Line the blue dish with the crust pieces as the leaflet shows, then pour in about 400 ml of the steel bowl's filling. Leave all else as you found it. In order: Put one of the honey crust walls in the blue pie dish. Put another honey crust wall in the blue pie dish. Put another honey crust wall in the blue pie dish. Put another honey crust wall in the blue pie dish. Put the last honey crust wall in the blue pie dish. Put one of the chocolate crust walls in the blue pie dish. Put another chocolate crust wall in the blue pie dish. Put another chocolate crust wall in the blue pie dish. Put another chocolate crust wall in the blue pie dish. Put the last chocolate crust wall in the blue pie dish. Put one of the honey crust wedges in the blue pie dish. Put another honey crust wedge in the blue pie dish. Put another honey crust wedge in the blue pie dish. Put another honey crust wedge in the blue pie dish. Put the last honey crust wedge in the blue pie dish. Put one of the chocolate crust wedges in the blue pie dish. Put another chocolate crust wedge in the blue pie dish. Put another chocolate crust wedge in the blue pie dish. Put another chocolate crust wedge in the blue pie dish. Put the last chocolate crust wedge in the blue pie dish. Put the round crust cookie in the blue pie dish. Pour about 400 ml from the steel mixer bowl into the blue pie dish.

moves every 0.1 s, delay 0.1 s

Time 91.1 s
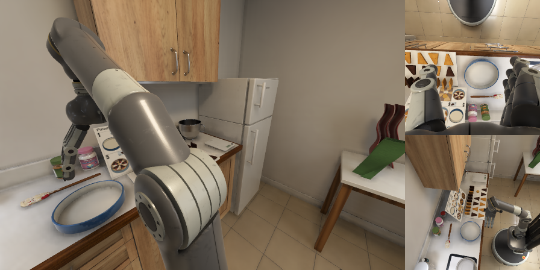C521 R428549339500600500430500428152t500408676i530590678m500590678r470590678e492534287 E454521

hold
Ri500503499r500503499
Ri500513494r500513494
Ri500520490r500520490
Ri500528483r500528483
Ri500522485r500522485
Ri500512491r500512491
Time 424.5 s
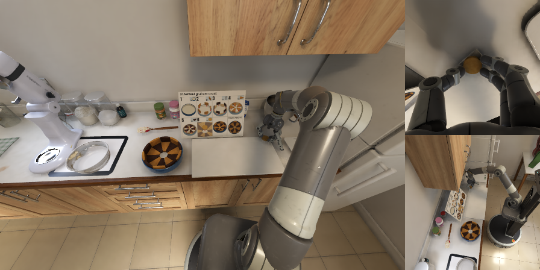C547 R604663399500600500574500433031t500472676i530525677m500527678r470614666e577551313 E511547

R509500504
R504500502
R501500501500499500500
hold
hold
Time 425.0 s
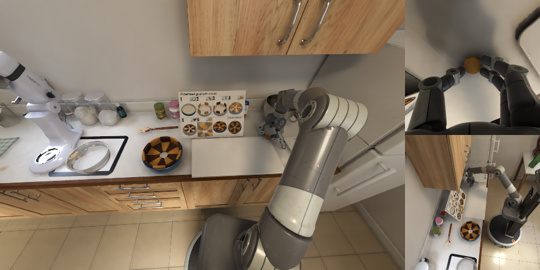C547 R607663401500600500574500433031t500472675i530524677m500526678r470614666e578554315 E511547

hold
Rt500501500m500498500
R500499500t500499500m500499500
Rt500498500i500502500m500502500
R500499500t500497500i500503500m500503500
R500499500t500496500i500505500m500505500
Rt500491500i500510500m500509500r500503497
R501500501t500489500i500512500m500510500r500507494
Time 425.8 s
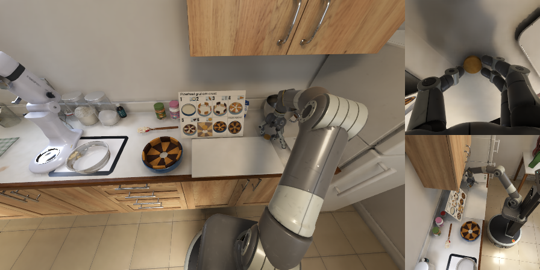C547 R607662401500600500574500433038t500469676i530528677m500530678r470614666e578554315 E511547

R502501503r500509493
R503503505r500508494
R504504506i500503501
R503505504
R501504501t500499500r500501499
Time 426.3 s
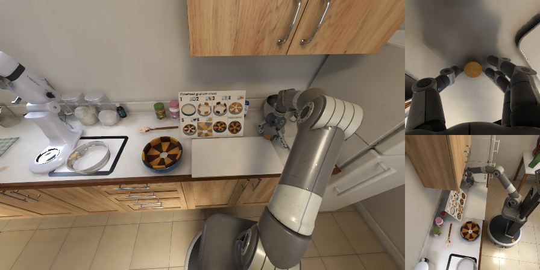C547 R609664403500600500574500433056t500459676i530539678m500539678r470623658e579556316 E511547

R500502500
hold
Rr500502498
hold
Rt500504500i500495500m500496500r500502498
Rt500512500i500487500m500488500
Rm500488500
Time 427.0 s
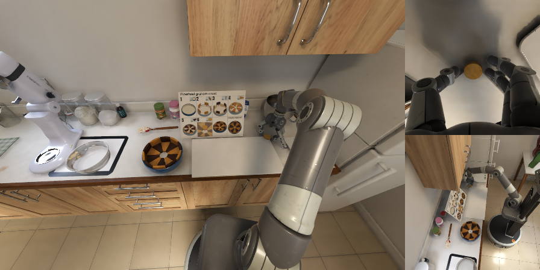C547 R609665403500600500574500433054t500460676i530538678m500537678r470622659e579557317 E511547

Rt500502500i500498500m500498500r500502498
Rt500505499i500496499m500496499r500499500
Rt500510497i500494497m500492497r500496503
Rt500512496i500491497m500490497r500493505
R500497500m500490497r500494504
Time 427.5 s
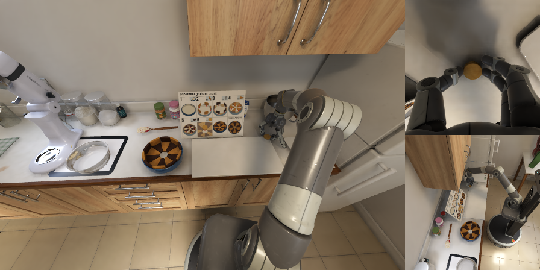C547 R609665403500600500574500433039t500469675i530526677m500531678r470616665e579556317 E511547

R500493500t500511497i500495499m500487497r500496503
R500487500t500509498m500486497r500499500
R500482500t500509498r500501499
R500480500t500509498m500485496r500501499e500494494
R500483500e501496495
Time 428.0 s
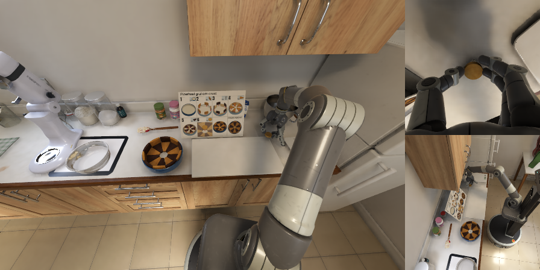C547 R609658403500600500574500433038t500470675i530520675m500532678r470604673e578555316 E511547

R500490500
hold
hold
hold
Ri500499500r500503498
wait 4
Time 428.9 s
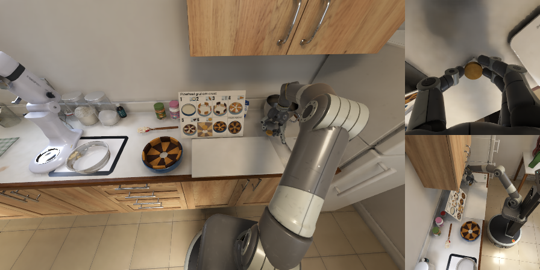C547 R609655403500600500574500433038t500470675i530519675m500532678r470602674e579554314 E511547

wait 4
R495490499
R488481497
R471484494500500499500
R454494491499500499500
R446499489498500499500
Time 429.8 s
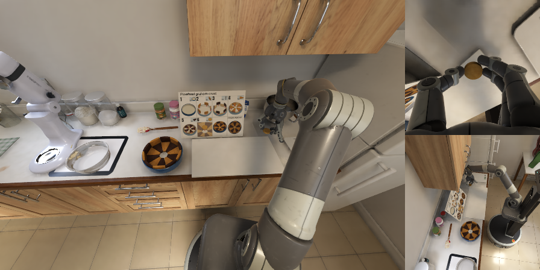C547 R599649401500600500574500433038t500470675i530519675m500532678r470602674e574549312 E511547

R445499488498500498500
R445499489
R444500489498500499500e481490492
R445500489
R445500489499500499500
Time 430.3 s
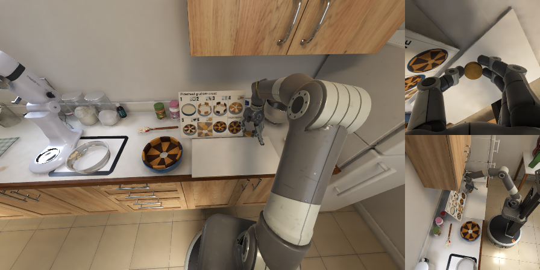C547 R568649395503600497574496433038t500470675i530519675m500532678r470602674e561541306 E511547

R444500488498500499500
R444500489
R445500489498500499500
R445500489
R444500489
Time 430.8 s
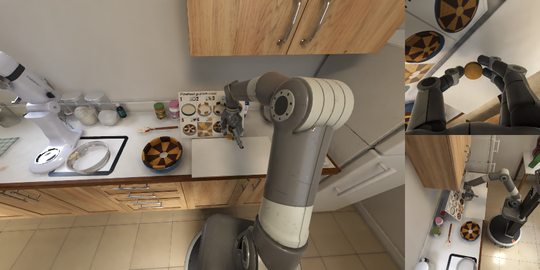C547 R537649388506600495574492433038t500470675i530519675m500532678r470602674e549538304 E511547

R444500489499499499500e484501502
R445500489498500499500
R445500489
R445500489499500499500
R444500489499499499500
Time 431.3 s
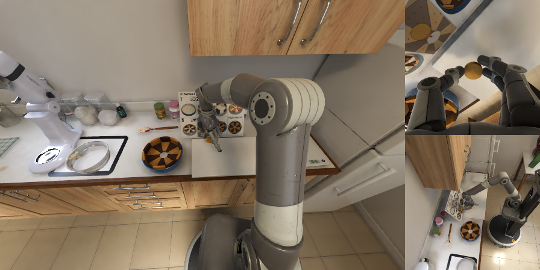C547 R506649382508599493574490433038t500470675i530519675m500532678r470602674e539538305 E511547

R444501488
R445500489499500499500
R445500489498500499500
R444500489e476513510
R445500489499500499500e475515509
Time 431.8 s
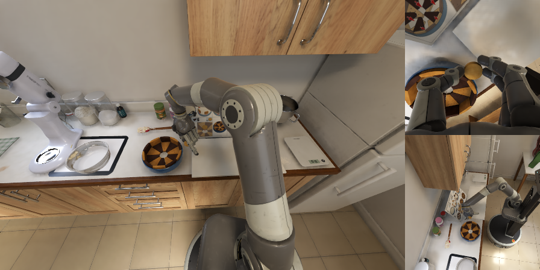C547 R475649376510599490574486434038t500470675i530519675m500532678r470602674e525543309 E511547

R446500488499500499500e471517509
R446501489499500499500e470518507
R449501490e470519506
R461504492
R474507494500500500500
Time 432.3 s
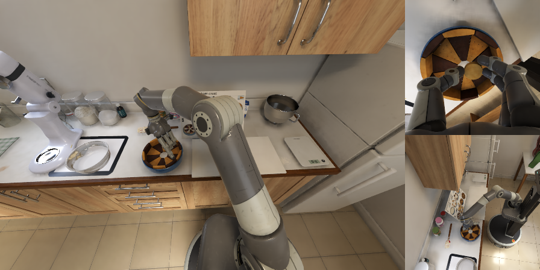C547 R445649370512599489573483434038t500470675i530519675m500532678r470602674e509553314 E511547

R487507498
R496506500
R500503500
hold
hold
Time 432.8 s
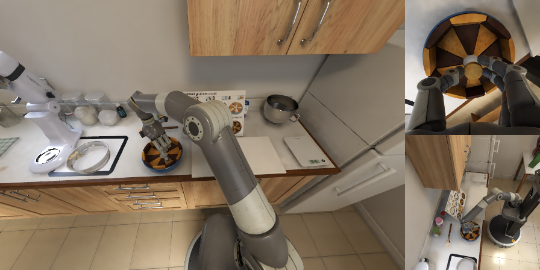C547 R440652369512599488573483434038t500470675i530519675m500532678r470602674e503557315 E511547

R500503499495500496500
R500507499492500492500
R499513500494500494500
R500514499
R501510499
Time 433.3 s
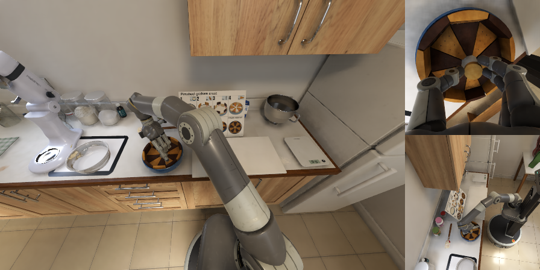C547 R441656368520596480572472436038t500470675i530519675m500532678r470602674e499565318 E511547

R500506500
R500506500
R501506500
R501504500
R500502500
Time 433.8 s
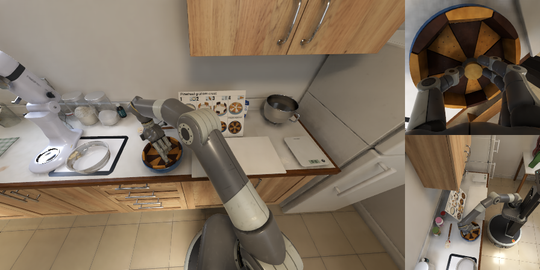C547 R440660368520596480572472436038t500470675i530519675m500532678r470602674e498566319 E511547

hold
hold
R500500500t500507498m500489497r500503499
Rt500502499m500496499r500501499
Rt500499500i500501500m500501500r500499500
Rt500498500i500502500m500502500r500498502
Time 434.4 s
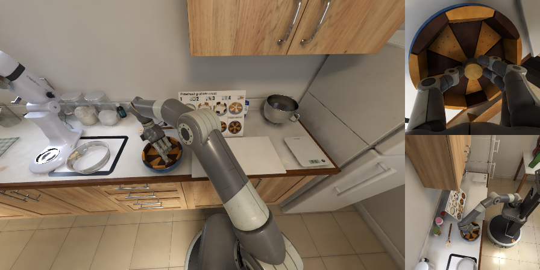C547 R440661368520596480572472436040t500470675i530519675m500533678r470603673e498566319 E511547

Rt500497500i500504500m500503500r500496503
Rt500495500i500505500m500504500r500497502
Rt500492501i500513502m500505500r500512492
Rt500491501i500513502m500502500r500513492
Rt500491501m500499500r500518487
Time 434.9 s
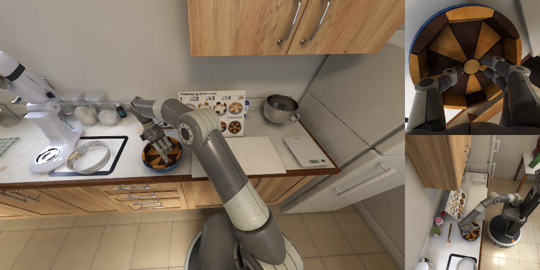C547 R440660368520596481572472436049t500465675i530528676m500538678r470605672e498566319 E511547

R500501500500500499500t500491501i500506501r500514489
R500500500
R500494500500500500500r500507494
R501486500501500502500t500494501
R502476499507500507500t500501501
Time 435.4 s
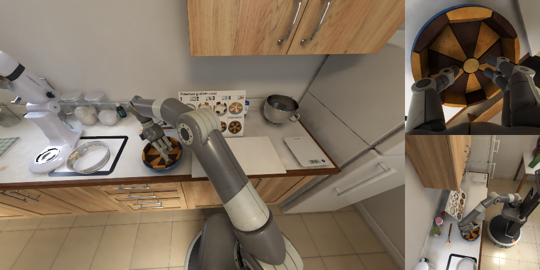C547 R440658368520596481572473436056t500457676i530536678m500537678r470623658e498566318 E511547

R502472498512500512500t500504500
R502475497511500512500t500505500e532462481
R502483499508500509500
R501491500505500506500
R500495499503500503500
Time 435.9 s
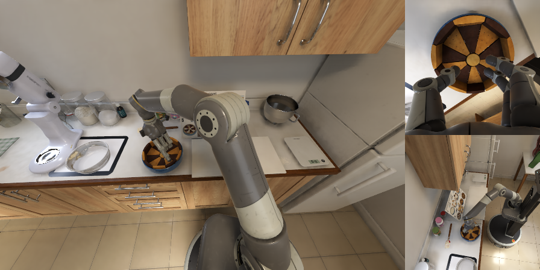C547 R441647368502600498574497433053t500460676i530536678m500537678r470624657e511549309 E511547

hold
hold
hold
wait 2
Rt500493503i500508503m500508502r500496504
Rt500475505i500520504m500525504r500485511
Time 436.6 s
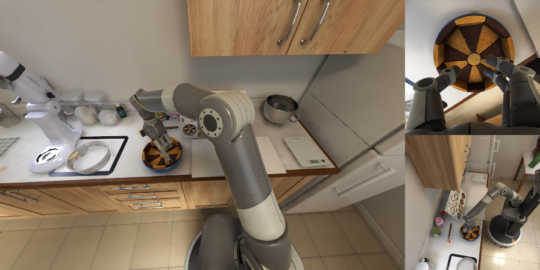C547 R440646368500600500574500433053t500460676i530536678m500537678r470624657e512547308 E511547

Rt500458503i500540503m500537503r500477516
Rt500455497i500541498m500544497r500472516
Rt500470496i500529497r500479511
Rt500485496i500517496m500517496
Rt500491496i500509498
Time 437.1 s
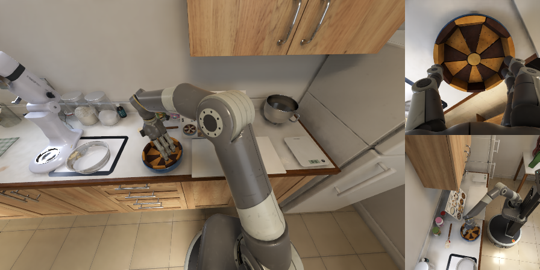C547 R440646368501600500574499433146t500415679i530581680m500584680r470595676e512547308 E511547

Rt500494498
Rt500494497i500503498m500503498r500503498
Rt500495498i500494502m500495502r500497501
Rt500494496i500491503m500491503r500491503
Rt500495497r500491503
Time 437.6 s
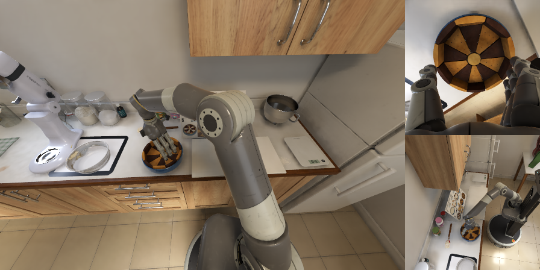C547 R440646368501600500574499433152t500406675i530589678m500590678r470591677e512547308 E511547

Rt500497498i500491503m500491503r500491503
Ri500491502m500491502r500491502
Ri500491502m500491502r500491502
Ri500491502m500491502r500491502
Ri500491502m500491502r500491502
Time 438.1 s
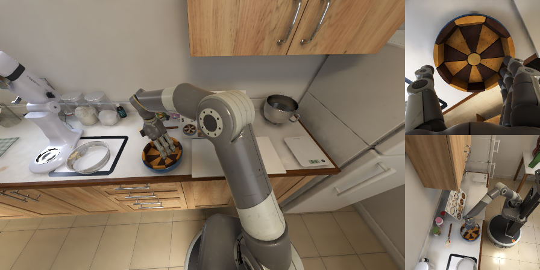C547 R440646368501600500574499433151t500401673i530575682m500576682r470577682e512547308 E511547

Ri500491502m500491502r500491502
Ri500491501m500491501r500491501
Rt500501500i500491501m500491501r500491501
Rt500501501i500491501m500491501r500491501
R502499500t500499500i500485501m500485501r500485501
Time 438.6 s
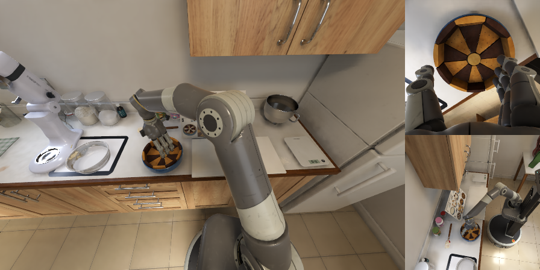C547 R440646368501600500574499433138t500401673i530562685m500562685r470564684e512547308 E511547

R511498500499497499500t500499500i500485501m500485501r500485501
R522496499498494498500i500485500m500485500r500485500
R534493499497491497500i500485499m500485499r500485499
R542491498497489496500t500499500i500485499m500485499r500485499
R547490498497488495500i500486498m500486498r500486498
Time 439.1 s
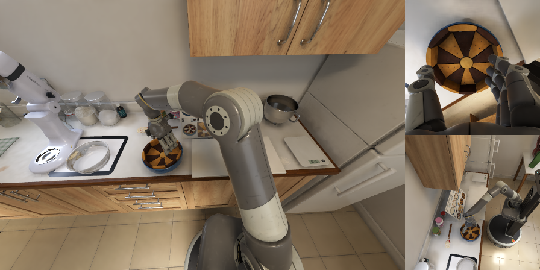C547 R450644368503600498580496440118t500400672i530541685m500542685r470543685e517544306 E511547

R548490498496487494500i500486498m500486498r500486498
R548490498496487493500i500486497m500486497r500486497
R548491498497488493500i500486497m500486497r500486497
R548490498497488493500t500499500i500486496m500486496r500486496
R548490498497487493500i500486495m500487495r500487495e516491489
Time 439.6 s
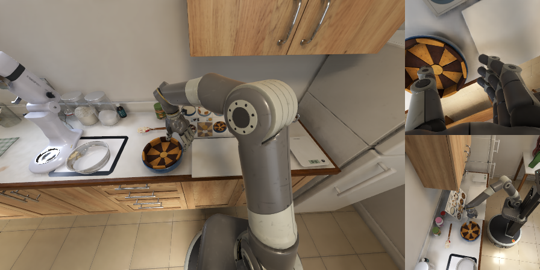C547 R476639367514599494591484461097t500399672i530520682m500520682r470521682e527537300 E511547

R548490499498487493500i500487495m500487495r500487495
R549490499498487493500t500501500i500487494m500487494r500487494
R548490498498487492500t500500499i500487494m500487494r500487494
R548491500499488492500t500499499i500488493m500488493r500488493
R548491502500488493500t500498499i500489494m500488493r500488493
